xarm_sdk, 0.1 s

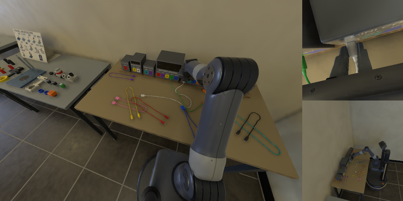R 675 118 61, 48 0 -88, -1 -100 0, 17. Base. Camera 12 177 593, 58 19 -79, 31 -95 0
arm.set_servo_cartesian([675.3, 117.5, 61.3, 180.0, -28.4, -0.4])
arm.set_gripper_position(131)
base.move(0.0, 0.0, 0.0)

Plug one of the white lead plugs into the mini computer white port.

arm.set_servo_cartesian([675.6, 116.9, 60.5, 179.9, -28.8, -0.4])
arm.set_gripper_position(0)
base.move(0.1, 0.0, 0.0)
